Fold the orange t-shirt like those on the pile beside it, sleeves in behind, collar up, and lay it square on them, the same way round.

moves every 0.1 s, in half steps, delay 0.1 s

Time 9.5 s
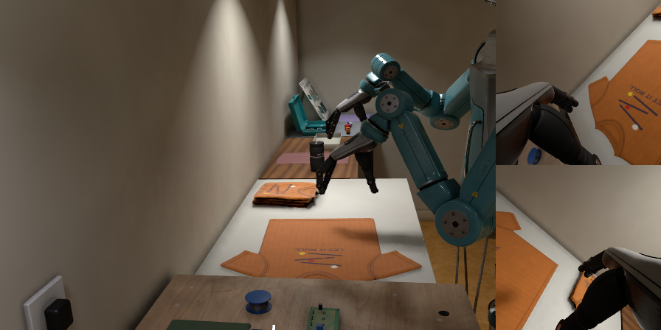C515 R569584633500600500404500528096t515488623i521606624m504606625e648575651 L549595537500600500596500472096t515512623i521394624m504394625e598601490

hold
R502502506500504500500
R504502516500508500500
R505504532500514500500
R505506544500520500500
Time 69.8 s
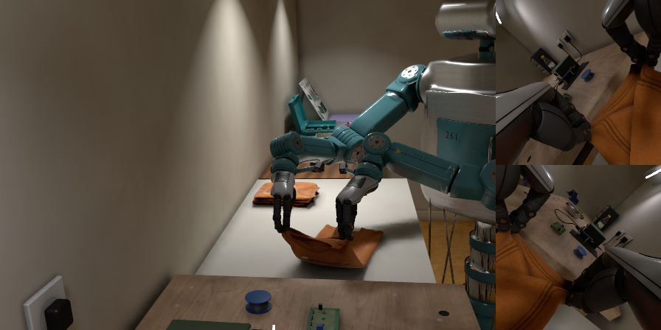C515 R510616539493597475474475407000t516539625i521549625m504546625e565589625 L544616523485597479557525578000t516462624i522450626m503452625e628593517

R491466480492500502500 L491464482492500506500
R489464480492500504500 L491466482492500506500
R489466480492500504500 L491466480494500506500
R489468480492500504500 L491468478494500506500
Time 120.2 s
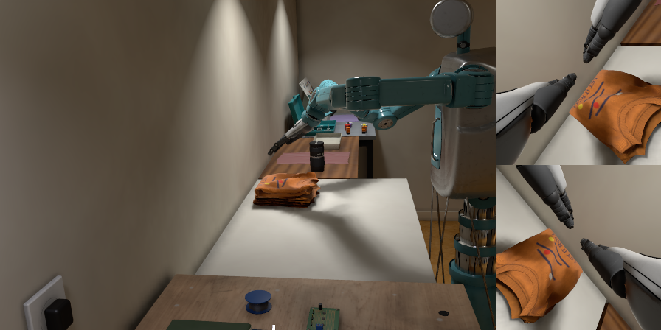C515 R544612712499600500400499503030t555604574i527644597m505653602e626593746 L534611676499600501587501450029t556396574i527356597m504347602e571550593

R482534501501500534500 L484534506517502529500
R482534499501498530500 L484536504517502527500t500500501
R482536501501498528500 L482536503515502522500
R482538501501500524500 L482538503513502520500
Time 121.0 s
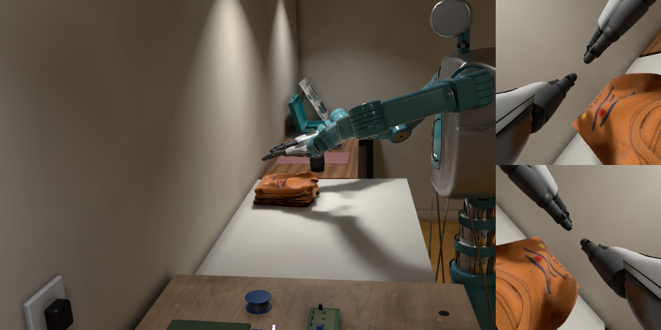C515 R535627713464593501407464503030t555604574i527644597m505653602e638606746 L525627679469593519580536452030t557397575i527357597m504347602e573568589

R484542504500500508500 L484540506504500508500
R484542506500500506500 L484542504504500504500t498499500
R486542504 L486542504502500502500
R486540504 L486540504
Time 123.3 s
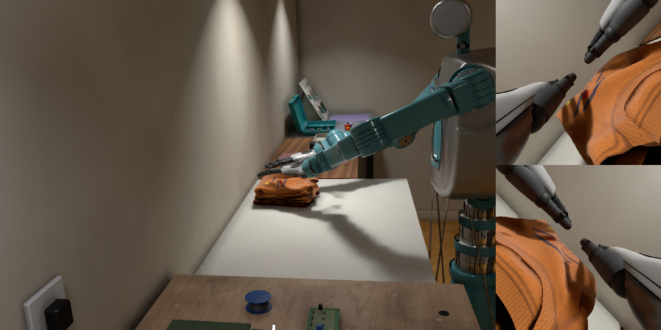C515 R530642714460591501409460503030t555604574i527644597m505653602e639609741 L520642680465591521578541452029t556396574i527357597m504347602e576579594

R500520500 L500520502t499500500
R500520498 L500520500
R500520500 L500520500t499500500
R500520500e500500500 L500520500t499499500
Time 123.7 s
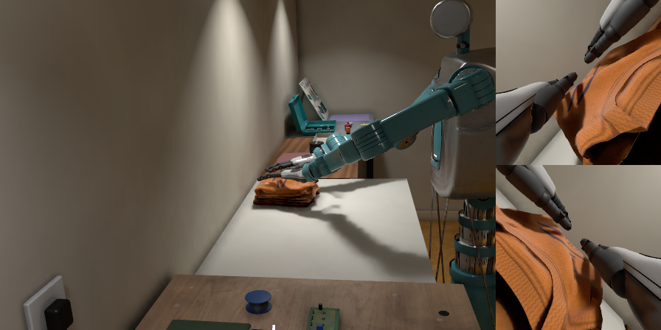C515 R530646714460591501409460503030t555604574i527644597m505653602e640610740 L520646680465591521578540452030t557397574i527357597m504347602e577582595

R500520500 L500520502
R500520500 L500520500t499500500
R502520498 L500518498t501500500
R500516500 L500514500t500500501
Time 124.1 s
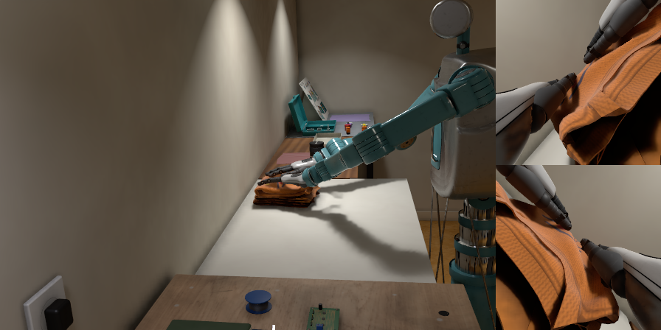C515 R530650714460591501409460503030t555604574i527644597m505653602e640611739 L520650680465591521578541452029t555396574i527357597m504347602e578584596

R500510502 L500510502
Lt499500500
Lt497499500
Lt496498500
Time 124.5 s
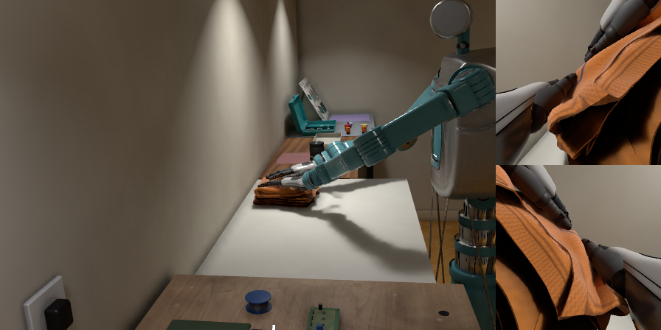C515 R530652714460591501409460503030t555604574i527644597m505653602e640611739 L520652680465591521578541452029t555396574i527357597m504347602e579585597

hold
Lt499500500
R500502500 L500502500t504502500
R500504500 L500504500t502501500
R500506498 L500506500t502501500
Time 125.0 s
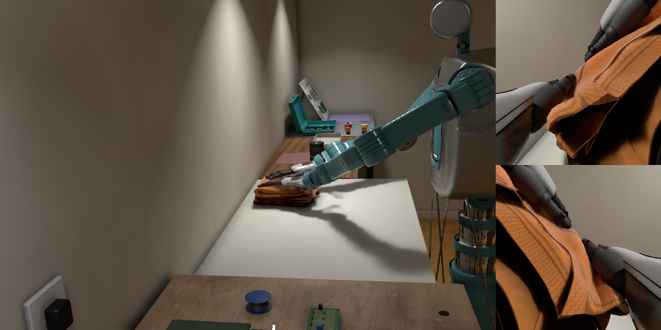C515 R530652714460591501409460503030t555604574i527644597m505653602e640611739 L520652680465591521578541452029t555396574i527356597m504347602e579585597

R500506498 L500506500
R500504500 L500506500
R500504500
hold
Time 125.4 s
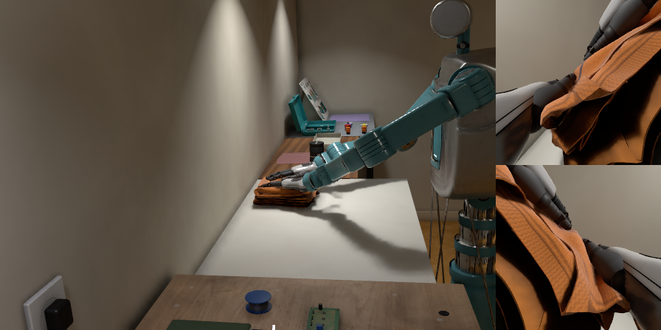C515 R530653714459591501409459503030t555604574i526644596m505654602e640611738 L520653680465591521578541452030t555396574i527356597m504347601e579586597

hold
L500502498
Ri500499501 Lm500500501
hold
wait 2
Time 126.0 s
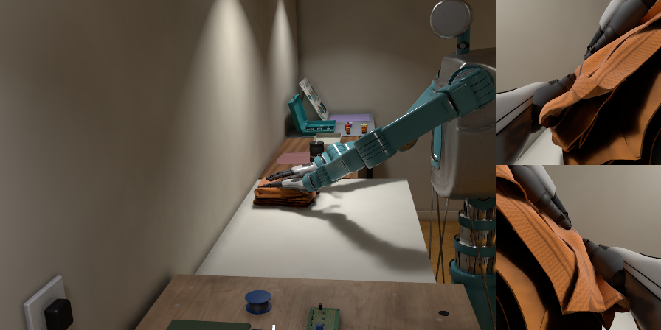C515 R530653714459591501409459503030t555604574i526644597m505654602e640611738 L520653680465591521578541452030t556396574i527356597m504346602e579586597

R500502500i501499500
R500504500 L498504500
R500506500
L500504500
Rm499500500
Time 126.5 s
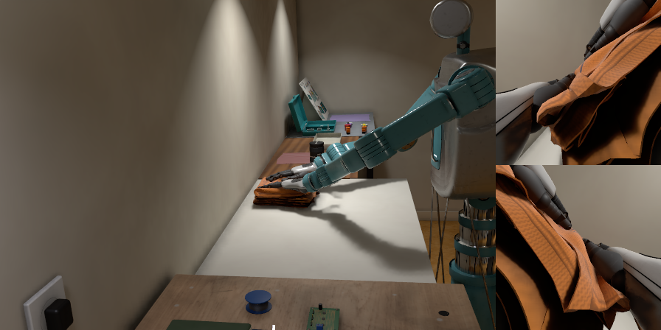C515 R530654714459591501409459503030t555604574i527643596m505654602e640611738 L520654680465591521578541452030t556396574i527356597m505346602e580587597

Rt501500500i500500501 Lm500501500
L500502500
hold
hold
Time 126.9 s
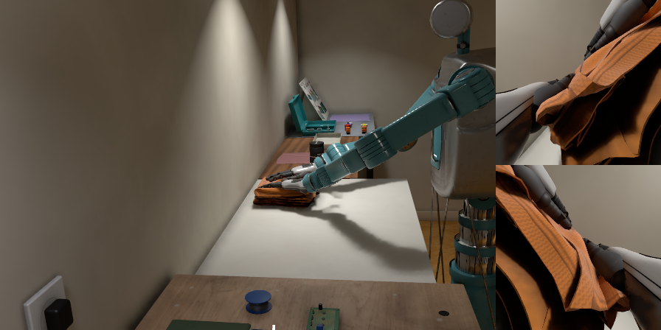C515 R530654714459591501409459503030t556604574i527644597m504654601e640611738 L520654680465591521578541452030t556396574i527356597m505346601e580587597

Rm500499501 Lm500501501
Li500501500m499501502
R498504500t499500500i499499501
Lm499502502
hold
Ri500499501 Lt500499500
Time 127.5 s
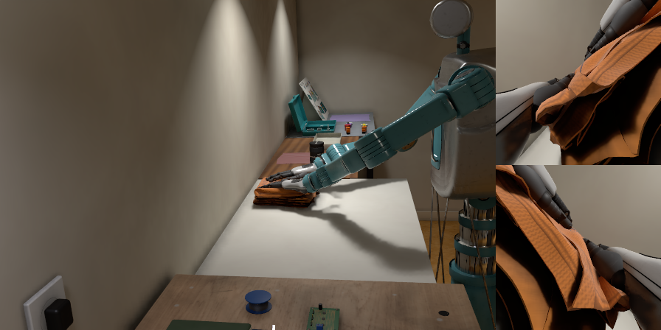C515 R530654714459591501409459503030t555604574i526643597m504654602e640611738 L520654680465591521578541452029t556396574i527357596m504347602e580587597

Rm499499501 Li500500501
hold
Lt501500500m500501502
R500500500 L500500500t500500501
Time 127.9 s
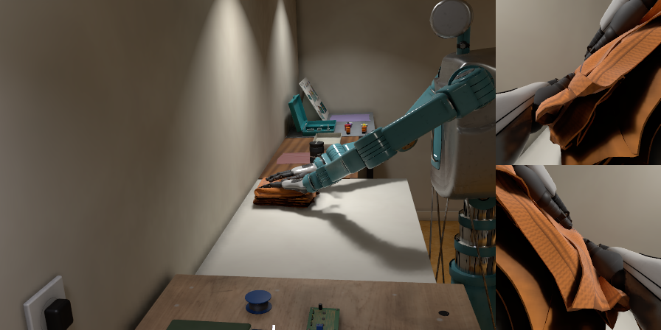C515 R530654714459591501409459503029t555604574i526643597m504653602e640611738 L520654680465591521578541452029t555396574i527356597m504347602e580587597

R500494500t501500500i500500501m500499501 L500494500t500501500e496488502
R500484500 L498486500t501501500
R498474500 L498474500t501500500
R498468500i500501499 L500468500t500499500m500500499
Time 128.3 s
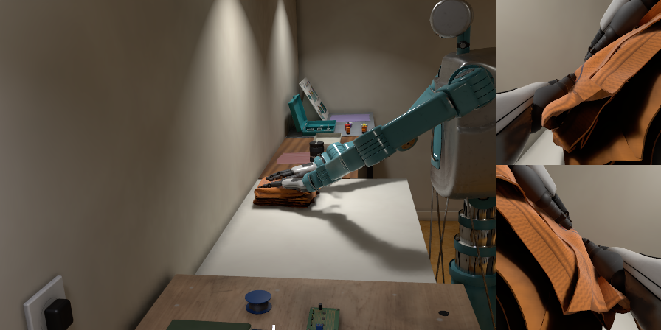C515 R530652714460591501409459503029t556604574i526643597m504653603e640611738 L520652680465591521578541452029t556397574i527357597m504347603e579584597

R498460500i501502497m500501499 L500460502m500499499
R500456502 L500456500
R500456502i500501498 L500456500
R500456500i500501498 L500456500
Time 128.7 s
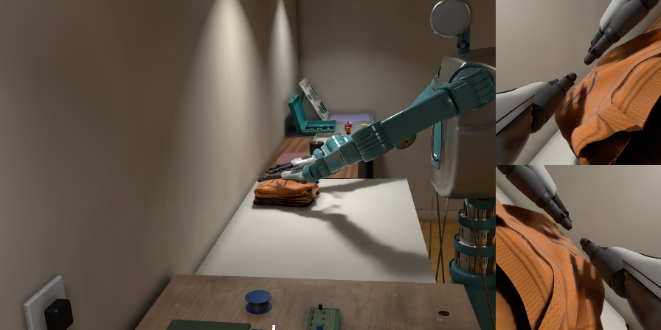C515 R530644714460591501409460503029t556604574i527643598m504653602e639609741 L520643680465591521578541452029t556396574i527357597m504346602e577579594

R500458498i500501498 L500458500e488468492
R502458500500500498500i500501498 L502458500500500498500
R506458500500500496500i500502497 L504458500498500496500
R508458500500500492500 L506460498496500494500
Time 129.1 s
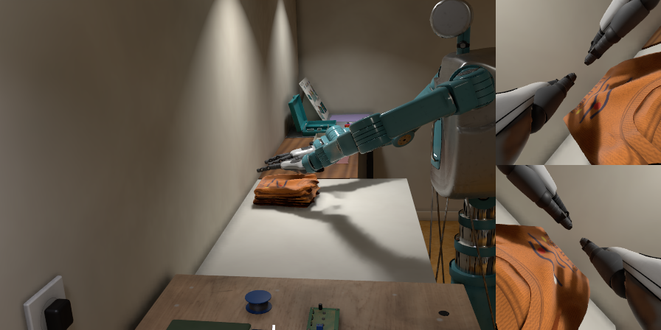C515 R531635714460592501408460503029t556604574i526641600m504653602e638607744 L521635680466592521578540452029t556396574i527357597m504347602e575573592

R510458498500500490500i500503497 L508460494494500490500
R512458498498500488500e481476517 L512460494492500488500
R514460498498500484500i500503497 L514458496490498486500
R518460499499500482500i500502497 L516460494490498486500e490448504
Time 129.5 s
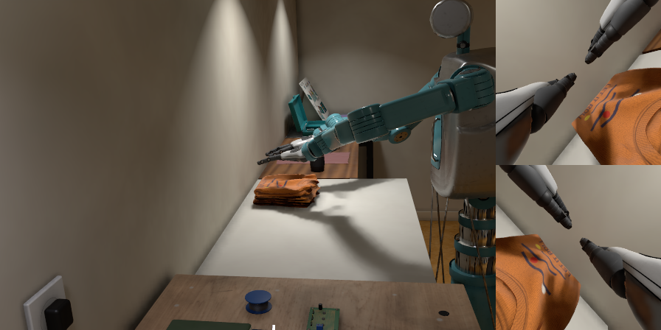C515 R533626713467594501406467503030t556604574i526644597m504653602e635603747 L523626679472595517581532451029t556396574i527357597m504347602e573565591

R520460497499500480500 L518460495490498484500
R522460497499502476500 L520460491489500480500
R522460497499500474500i501501498 L522460493487500478500
R524462497499500474500i501501498 L524462491485498478500
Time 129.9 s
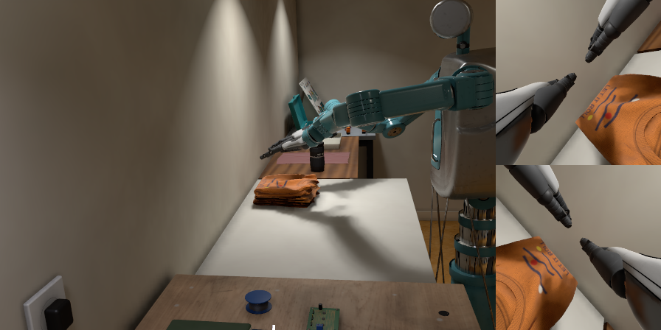C515 R538618713482598500402482504029t556604574i526643598m504653602e630597748 L527618677485598510585518450029t556396574i527357597m504347602e571554591

R528464497499500472500i500501498 L526464491485498476500
R528466497499502472500i500502497 L526464491487498476500
R526468497501502472500 L524468493487498476500
R522474497501500476500 L522474493487498480500
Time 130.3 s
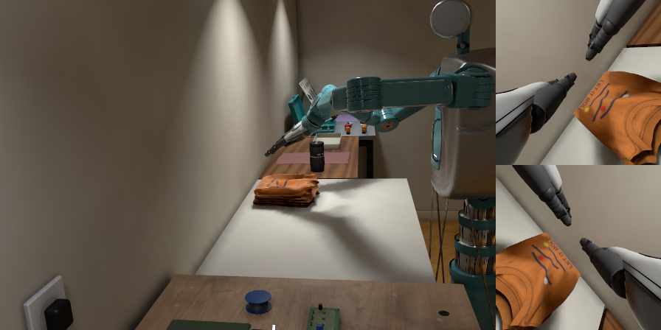C515 R544611712501600500400501504028t556604574i526641600m504653602e624591747 L533611675501600500587499450029t556396574i527357597m504347602e571547593

R516480498499500482500 L516480494490500484500
R512488498498500486500 L512486496494500488500
R506494498 L506494498496500494500
R502498500
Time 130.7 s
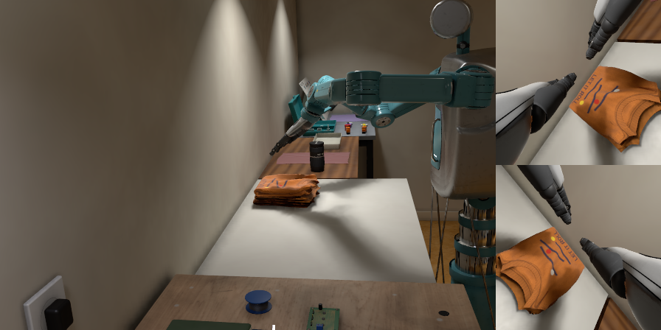C515 R548607712514599499401514504028t556604574i526641600m504653602e621588745 L537607674512599494586486451029t556396574i527357597m504347602e571545594

hold
hold
hold
Lt506504502i499502503m500501501
Lt521525515i498512512m500508507
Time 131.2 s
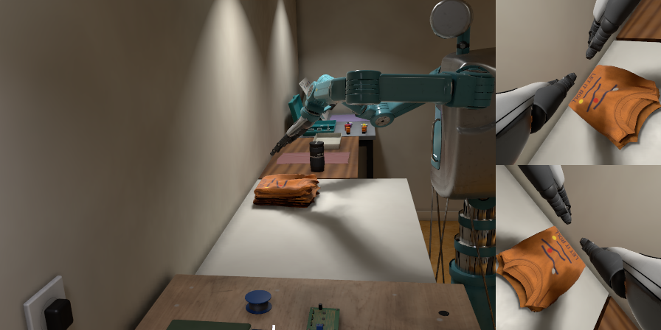C515 R548607712514599499401514504028t556604574i526641600m504653602e621588746 L537607674512599493586486451030t557397575i527357598m504347603e571545595

Lt519554534i496522519m500524517
Lt492579544i496530521m500537519
Lt447590535i497521513m500535514
Lt443564517i498516508m500523506
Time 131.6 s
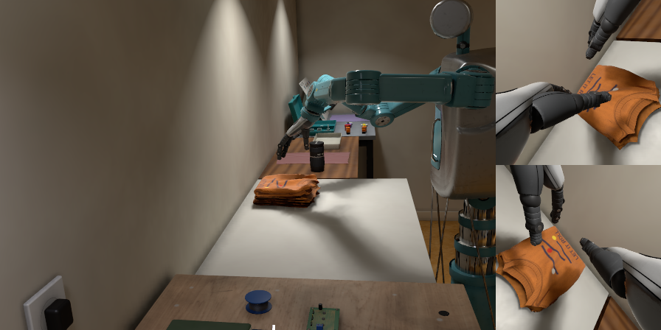C515 R548607712514599499401514504028t556604574i526641600m504653602e621588746 L537607674512599493586486451076t557475622i522386621m504384623e571545595

Lt464534502
Lt487515497
Lt493507498
Ri500502497
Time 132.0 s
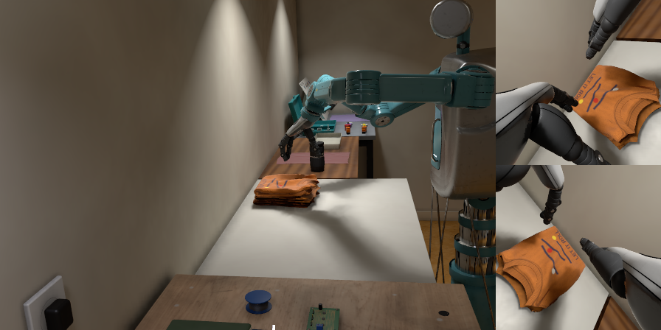C515 R548607712514599499401514504028t556604574i526641600m504653602e621588746 L537607674512599493586486451096t519511624i521394624m504394625e571545595

Rt512490505i499497503m500497503
Rt522464522i497485513m500486512
Rt511435539i496473519m500470519
Rt475414543i496473516m500467517
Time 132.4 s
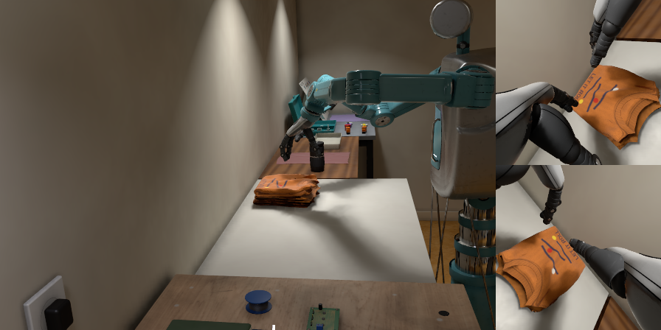C515 R548607712514599499401514504044t576571596i523623616m504638614e621588746 L537607674512599493586486451096t516512623i521394624m504394625e571545595

Rt445419528i498483509m500469511
Rt451448511m500481505
Rt468473499
Rt487489497
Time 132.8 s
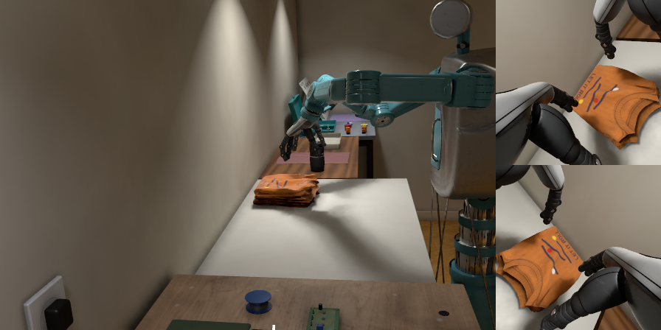C515 R548607712514599499401514504096t522493625i521606624m504607625e621588746 L537607674512599493586486451096t516512623i521394624m504394625e571545595

Rt493495498
R504498500 L502498498
R512496502500500502500 L508496492502500502500e502490486
R522494507500500504500 L515492482
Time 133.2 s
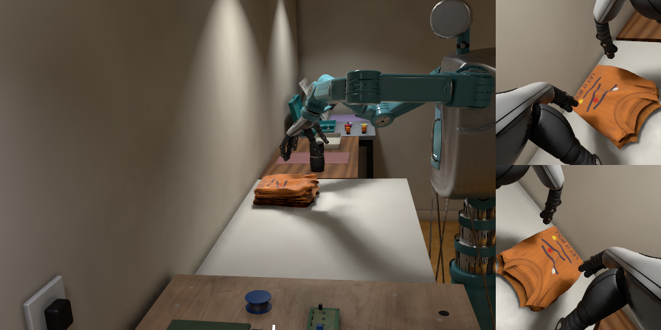C515 R549607712513599499401513504096t515488623i521606624m504606625e622588746 L538607673512599494586487451096t516512623i521394624m504394625e572544594

R530492509500500504500 L521490475502500504500
R536490511500500504500 L525490471502502504500
R540488511500500504500 L527488469502502504500
R542488511502500504500 L527488469502502504500
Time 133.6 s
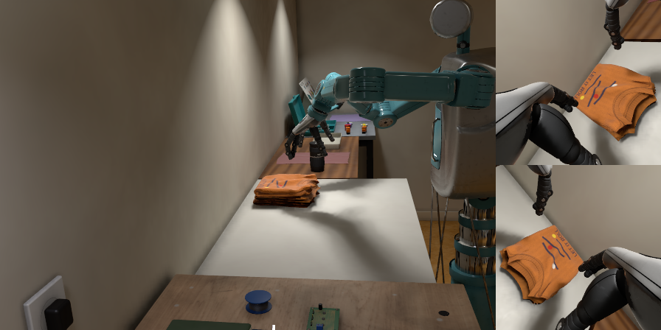C515 R556605714510600499401510504096t515487623i521606624m504606625e627591751 L542605667509600495586490450096t516512623i521394624m504394625e573542586

R542488511502500506500 L527488469504502504500
R540488511500498506500 L527488467504502504500
R540488511500498504500 L527488467502500504500
R542488511500500504500 L529488467502500504500
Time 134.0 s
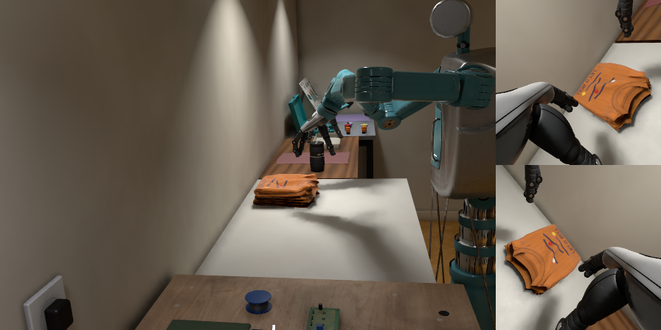C515 R565602717505600500400505503096t515487623i521606624m504606625e632593755 L548602661505600497586494449096t516512623i521394624m504394625e575541577

R542488511500500504500 L529488469502502504500e515486460
R542490511500500504500e527498529 L527488469502502504500e515488462
R540488511500498504500e525488537 L527488469502502504500
R534490511500498504500e523488535 L523492471502502502500
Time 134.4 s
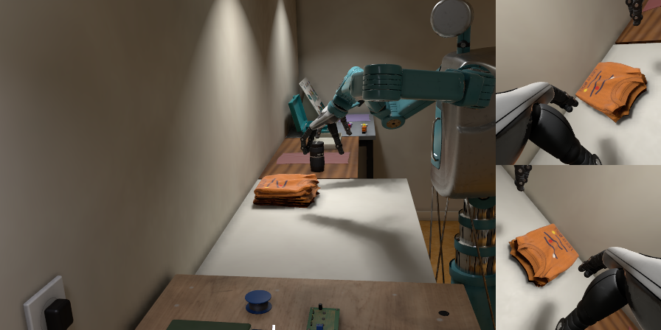C515 R573600719502600500400502503096t515487623i521606624m504606625e638593762 L554600654501600499585498448096t516512623i521394624m504394625e578540569

R526490507e517490523 L519492479502500502500
R520496505500500502500 L512494486
hold
L500500498
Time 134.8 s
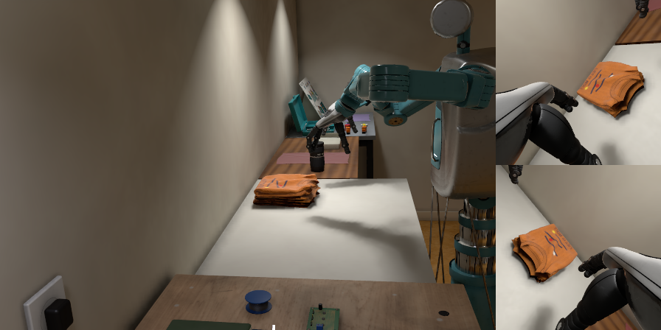C515 R577599720500600500400500502096t515487623i521606624m504606625e641592765 L556598651500600500586500448096t516512623i521394624m504394625e580539565

hold
hold
R500498500
hold
hold
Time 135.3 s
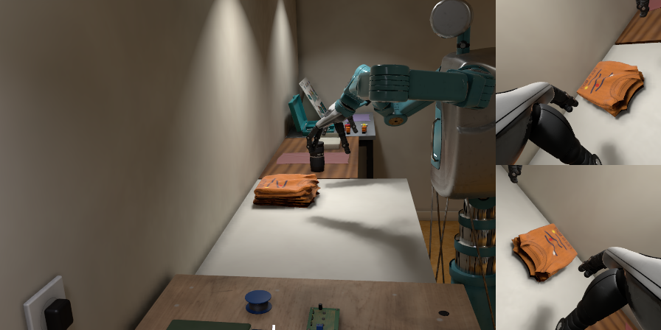C515 R577598720500600500400500502096t515487623i521606624m504606625e641592765 L556598651500600500586500448096t516512623i521394624m504394625e580539565

hold
hold
hold
hold
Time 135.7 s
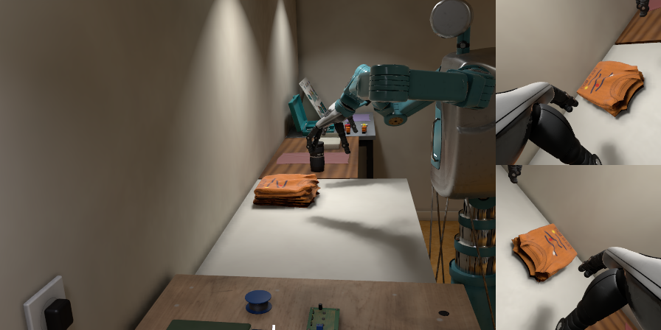C515 R577598720500600500400500502096t515487623i521606624m504606625e641592765 L556598651500600500586500448096t516512623i521394624m504394625e580539565

hold
hold
hold
hold
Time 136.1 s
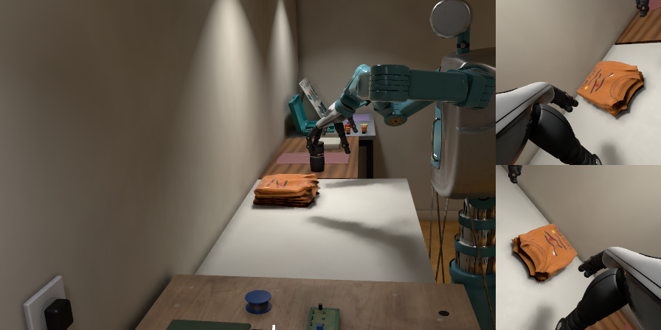C515 R577598720500600500400500502096t515487623i521606624m504606625e641592765 L556598651500600500585500448096t516512623i521394624m504394625e580539565

done
